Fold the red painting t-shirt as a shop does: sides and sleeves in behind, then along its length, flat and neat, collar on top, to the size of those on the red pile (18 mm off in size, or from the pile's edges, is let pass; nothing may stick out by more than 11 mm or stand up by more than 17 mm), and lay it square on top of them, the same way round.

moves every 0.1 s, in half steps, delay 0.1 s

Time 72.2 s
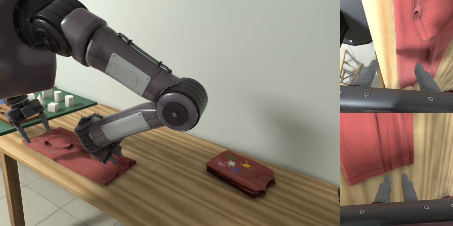C521 R467626445528582550540442571020e511540373 L391617457543590500557473577070e282544465

L500500498
hold
hold
hold
L521488491499504492500e504536413
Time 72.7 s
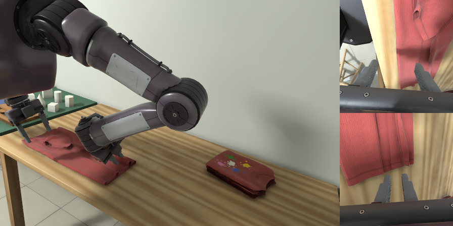C521 R467626445528582550540442571020e511540373 L391617457543590499557473577070e282545465

L515486494497502490500e511552319
L498490498495498493500e532540296
L497488496495500491500e563532315
L506484497494502487500e570526367
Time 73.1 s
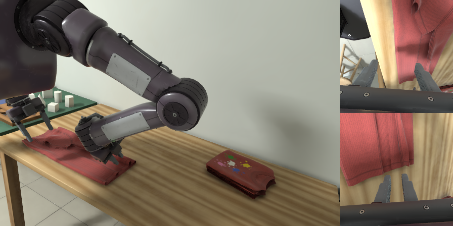C521 R467626445528582550540442571020e511540373 L393615456548588497557472578070e285553434

L510482497492500485500e556520421
L510480497490500485500e537516462
L512478496492502485500e522512485
L511478494492502483500
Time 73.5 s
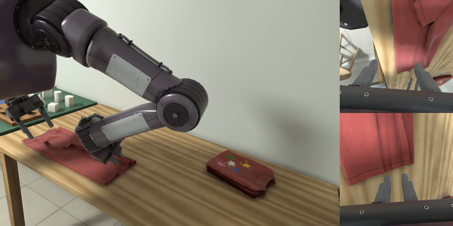C521 R467626445528582550540442571020e511540373 L395611455557582491554471579070e297557413

L509480493492502483500e492498513
L507482495492502487500e488500518
L506486497495502491500e493502511
L504492497497500494500
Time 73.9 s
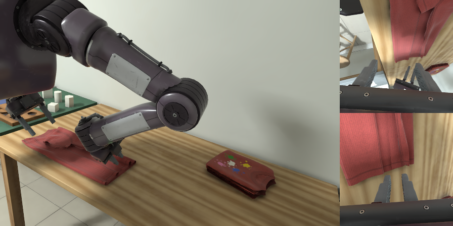C521 R467626445528582550540442571020e511540373 L397606454566574485552470580070e297557415

hold
hold
hold
hold
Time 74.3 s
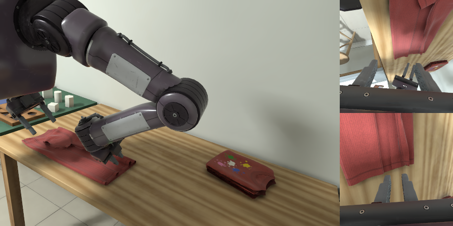C521 R467626445528582550540442571020e511540373 L398605454567572484551470580070e297557415

hold
L498500500
hold
L498500500
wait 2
R501498504500504502500
R501496510499510504503
R504496516497514507500
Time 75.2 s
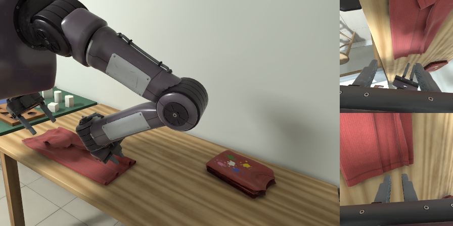C521 R468626446528582550542443570020e511540373 L398606454567572484551470580070e297558415

R505496522497518508504
R506494525497522510500
R506494525497524510506
R507496521497524510500
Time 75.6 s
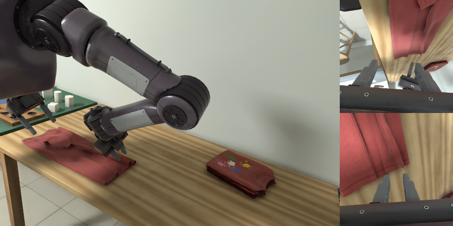C521 R469625452530585543556448564027e511539373 L398606454567572484551470580070e297558415

R507498519497524510500
R507498519495524511500
R507498521495526511500e450580491
R509498523497528510500
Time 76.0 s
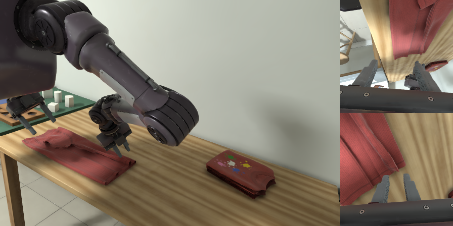C521 R471624456530589536571454554027e506547369 L398606454567572484551470580070e297558415

R510500527498530512504
R507502523496534515500
R507502521494534513506
R507504519494534513500
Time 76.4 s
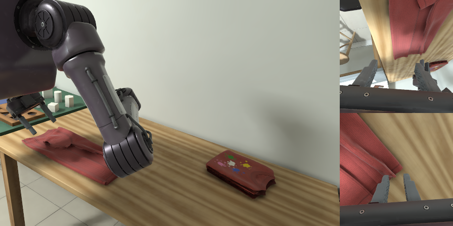C521 R473625462528592526587464535032e485569369 L398606454567572484551470580070e297558415

R504506518496534513500e373552532
R504508518496534513500e406530535
R504508518496534513504e425520543
R502510516496534513500
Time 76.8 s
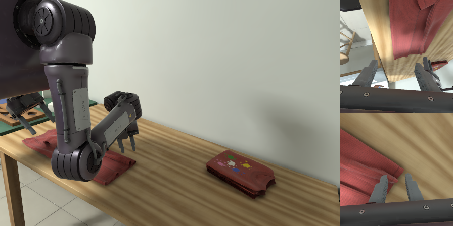C521 R473627466522596515596476512037e455583376 L398606455567572484551470580070e297558415

R500512512496534513503
R499512510498534514500
R499514508498534514500
R499516506496534513500
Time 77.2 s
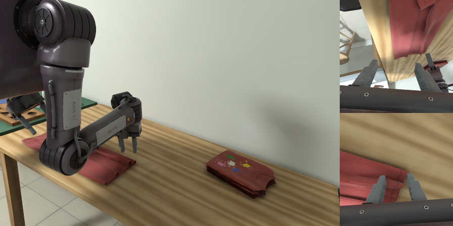C521 R474630469514599507598487486040e444585385 L398606455567572484551470580070e297558415

R497518505496532513504
R496518503498530512500
R496516499497528510500
R496516499497522510500
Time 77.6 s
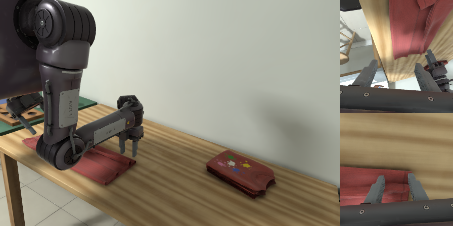C521 R473635470505600502593496463044e439585390 L398606455567572484551470580070e297558415

R498510498499514506500
R500504498500506502500e501500494
R500500498e506500483
R500498498500500500500e507500481
